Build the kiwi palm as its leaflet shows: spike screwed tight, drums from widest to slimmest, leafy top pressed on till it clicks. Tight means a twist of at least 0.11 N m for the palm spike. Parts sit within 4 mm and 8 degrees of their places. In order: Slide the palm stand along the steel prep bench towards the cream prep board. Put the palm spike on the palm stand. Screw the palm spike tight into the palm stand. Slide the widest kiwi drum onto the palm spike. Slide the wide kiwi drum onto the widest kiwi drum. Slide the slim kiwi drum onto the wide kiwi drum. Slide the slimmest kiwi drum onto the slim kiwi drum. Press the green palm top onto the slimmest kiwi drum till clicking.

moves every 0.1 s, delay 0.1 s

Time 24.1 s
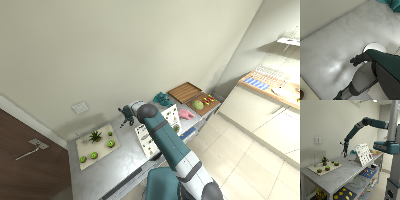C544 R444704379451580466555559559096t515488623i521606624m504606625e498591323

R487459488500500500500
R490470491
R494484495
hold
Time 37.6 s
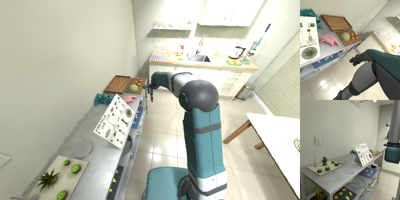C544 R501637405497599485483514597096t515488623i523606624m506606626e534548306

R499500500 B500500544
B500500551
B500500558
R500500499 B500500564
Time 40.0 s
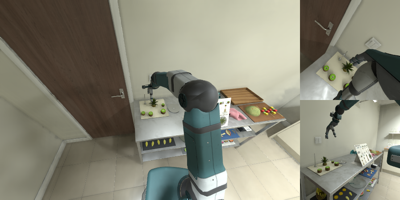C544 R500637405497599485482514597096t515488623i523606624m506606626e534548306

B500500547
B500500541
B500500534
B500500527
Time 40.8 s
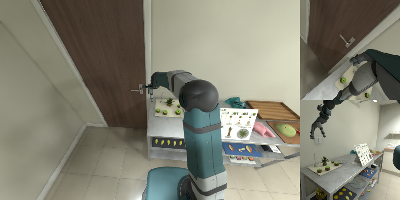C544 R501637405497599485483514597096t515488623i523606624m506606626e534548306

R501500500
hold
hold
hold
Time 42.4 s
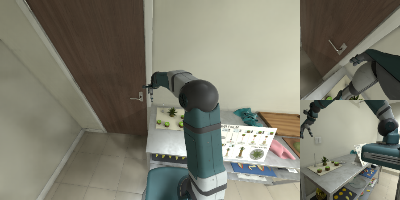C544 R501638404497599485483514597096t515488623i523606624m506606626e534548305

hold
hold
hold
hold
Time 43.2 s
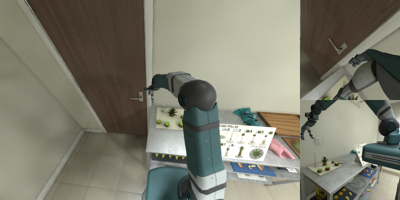C544 R503643407500599489478511597088t515493624i523595626m506598625e534549308

R517545518508488492500t500508501i500490500m501487501
R518546518509488492500i500489500m500488501
R518547518508489492500t500503498i500490500m500488500
R519547519508489491500t500507499i500496500m500494500
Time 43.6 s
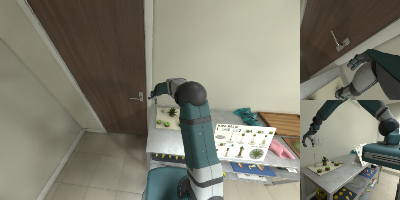C544 R510659414511599498465505594065t515504625i523584626m507585626e534557317

R518547519508488490500t500509500i500496500m500496500
R518547518508489490500t500499500i500498500
R518547518508489490500t500509499i500492499m500493498
R517544517508490490500t500504500i501499500m500500499
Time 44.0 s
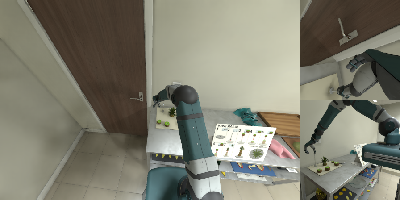C544 R518681423524596513449501586053t515510625i523577626m507577626e534568327

R514536514507492492500t500505500
R511526510505494494500i500503500m500503501
R506514505
hold
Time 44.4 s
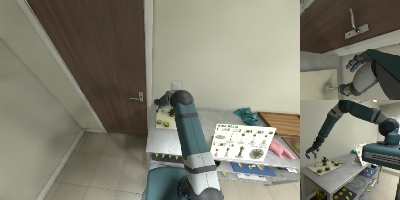C544 R524694429533592523440501580047t515516625i524577625m507577625e535580335

R500500500501500500500
hold
hold
R503509502
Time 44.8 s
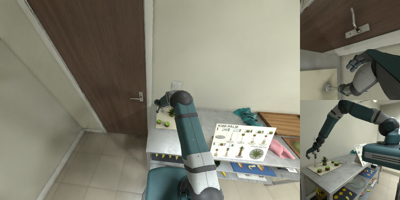C544 R524695429533591524440500580047t515516625i524577625m507577625e536581335

R507519505500501500500
R512530508500502500500
R514535509500503500500
R514534508
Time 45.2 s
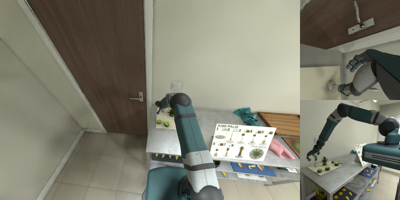C544 R527704431533591523442500581047t515516625i524577625m507577625e536587338

R512529508501502500500
R511525507501502500500
R511523507500502500500
R510521507500502500500
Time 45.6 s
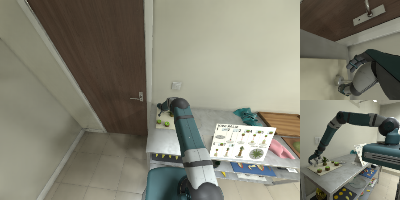C544 R532716435534591523444500583047t515516625i524577625m507577625e539599342

R509518505
R505511503
hold
hold
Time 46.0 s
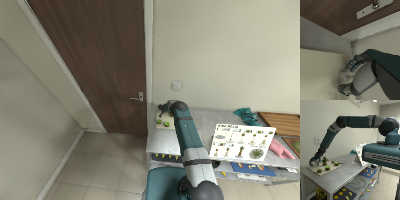C544 R535722437534591522446500584047t515516625i524577625m507577625e540607344

hold
R500502500
R500504500t500506500i500495500m500495500
hold
Rt500506500i500495500m500495500
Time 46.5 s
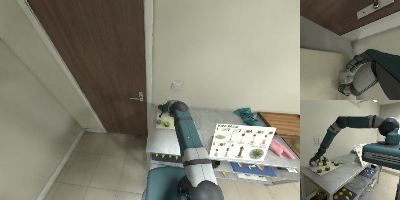C544 R535723437534591522446500584044t515517625i524576625m507576626e540608344

Rt500505500i500495500m500495500
Rt500505500i500495500m500495500
Rt500505500i500495500m500494500
Rt500505500i500495500m500494500
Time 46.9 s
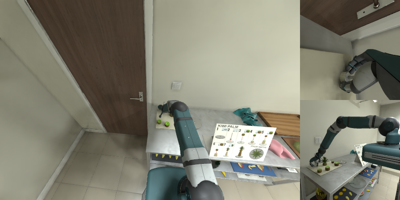C544 R535723437534591522446500584030t515524625i523569625m507569626e540608344

Rt500500499i500495500m500494500
Ri500495500m500497500
Rt500499500i500495500m500500499
hold
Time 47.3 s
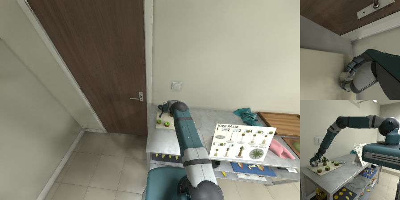C544 R535723437534591522446500584024t515525624i524564626m507564626e540608344

Rt500505499i500499499m500496499
R501501500t501510498i500497499m500494499
Rt501511497i499496498m500494498
Rt500509498
Rt500509498
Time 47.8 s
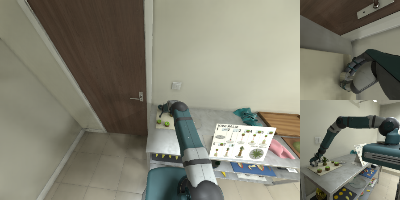C544 R535723437534591522446500584022t516526624i524562625m507563625e540608344

Rt500508499i500497500m499496499
hold
Ri500497499
R500499500t501510498i499496499m500495498
R500494499t500508498i499497499
R500486499
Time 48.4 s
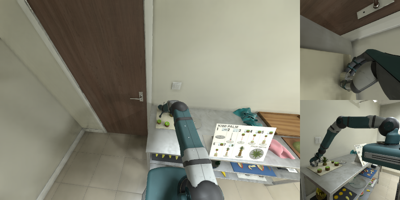C544 R535723437534591522446500584021t516526625i524562625m506563625e540608344

R500476500
R500470500
R502466500500501501500
R505465501499502501500t500510498i500496499m500494498
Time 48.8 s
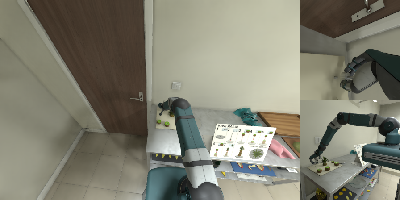C544 R535713436534591522446500584021t516526624i523562625m506563625e540600343

R512463503498504502500t500511497i500495498
R519462503497506502500
R531463503497508503500
R541469500498509502500i499496499
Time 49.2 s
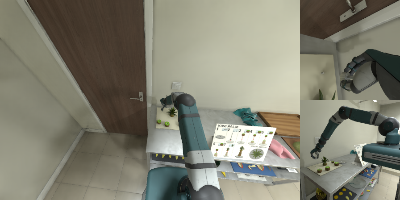C544 R540698437533593518451501587021t516526624i524562625m506563626e543589340

R550481496500509501500
R553494491501507499500
R555503489501506498500
R555507487502506497500
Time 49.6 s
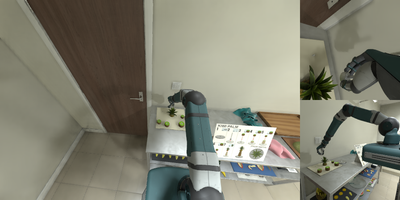C544 R560692435534593514462501592021t516527624i524562625m507563626e551583337

R554511484502506497500
R551514480501506497500
R547518474500506498500
R542522469501507499500
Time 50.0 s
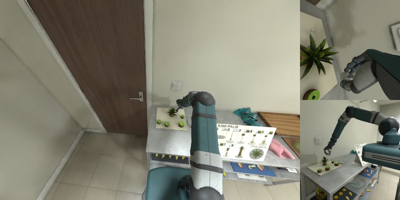C544 R582697428539591512470500595021t516527624i524562625m507563626e560583336

R536525465500507500500m500493497
R534527463500508500500
R535526464500508500500
R537523466500508500500
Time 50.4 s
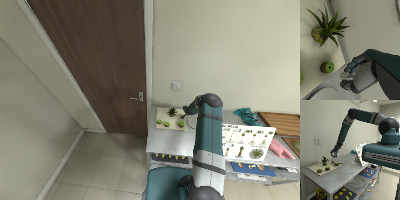C544 R596707414540591509481499598021t516526624i524562625m507563625e569585335

R539517472499508500500
R538512478499508500500
R531508485500506500500
R523504489500505500500
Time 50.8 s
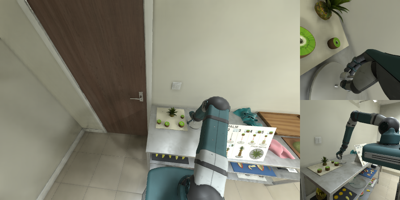C544 R611714403540591503492500600021t516526624i524562625m507563625e577588333

R513501494
hold
hold
R501500500
